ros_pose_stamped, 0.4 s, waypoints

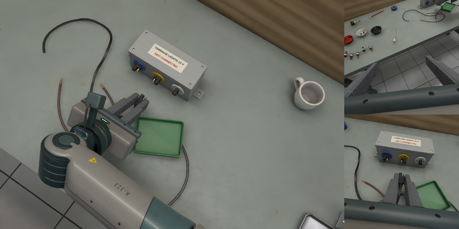R 515 -614 871, 54 -54 -65, -71 -71 0, 16. L 562 66 1031, 34 -68 -65, -90 -45 -1, 128. Camera 247 -586 1564, 31 -13 -94, -21 -98 7
right_pose: {position: {x: 0.5147, y: -0.6141, z: 0.8712}, orientation: {x: 0.839, y: -0.348, z: 0.386, w: 0.160}}
right_gripper: {position: 0.0160}
left_pose: {position: {x: 0.5624, y: 0.0659, z: 1.0307}, orientation: {x: 0.771, y: -0.481, z: 0.357, w: 0.215}}
left_gripper: {position: 0.1280}

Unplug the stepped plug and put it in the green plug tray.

right_pose: {position: {x: 0.4767, y: -0.6301, z: 0.8868}, orientation: {x: 0.755, y: -0.535, z: 0.315, w: 0.212}}
right_gripper: {position: 0.0000}
left_pose: {position: {x: 0.5624, y: 0.0659, z: 1.0307}, orientation: {x: 0.771, y: -0.481, z: 0.358, w: 0.215}}
